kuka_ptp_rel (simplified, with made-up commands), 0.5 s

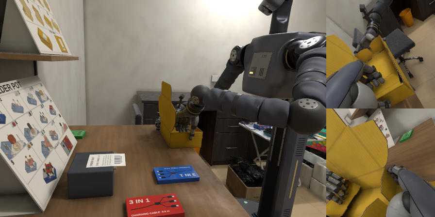R joints 1 41 -26 95 126 -32 -16, 463 -129 817, -5 96 -26, 100 7 4, 96, tips 16 -31 111, 23 123 112, 4 123 114, -12 120 113, -27 118 91. L joints 48 40 -64 104 84 -60 -39, 450 58 836, 0 -7 -100, -2 100 -7, 37, tips 15 -21 125, 21 -72 125, 4 -73 125, -13 -73 122, -28 -75 109. Torso joints 681. Base. Camera 758 859 1133, -23 -95 -22, -97 22 5

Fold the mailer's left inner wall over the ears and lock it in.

L: PTP_REL {A1 1.81, A2 -3.10, A3 -3.58, A4 -1.57, A5 -6.45, A6 -3.48, A7 4.62}
L: GRIP(36.4)
